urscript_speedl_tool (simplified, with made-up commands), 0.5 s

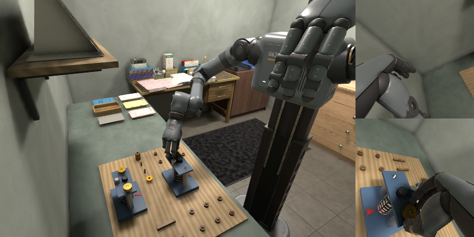R -8 526 666, -1 100 0, -36 -1 -93, 31, tips 17 23 123, 26 70 125, 6 70 124, -13 41 66. L 192 88 297, 0 100 0, 76 0 65, 96, tips 17 13 122, 29 -106 123, 6 -107 125, -18 -107 121. Base. Camera 674, 1 48 88, 100 -1 0

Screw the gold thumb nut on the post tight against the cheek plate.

right: speedl(in_tool([0.001, -0.001, 0.009, 0.01, 0.00, -0.08]), a=5)
right: rq_move(173)
right: set_thumb([0.000, 0.000, 0.000])
right: set_index([0.000, 0.000, 0.000])
right: set_middle([0.000, 0.000, 0.000])
right: set_ring([0.000, 0.000, 0.000])
left: speedl(in_tool([0.000, 0.000, 0.000, 0.00, 0.00, 0.00]), a=5)
left: rq_move(0)
left: set_thumb([0.000, 0.000, 0.000])
left: set_index([0.000, 0.000, 0.000])
left: set_middle([0.000, 0.000, 0.000])
left: set_ring([0.000, 0.000, 0.000])
set_base([0.000, 0.000, 0.000])
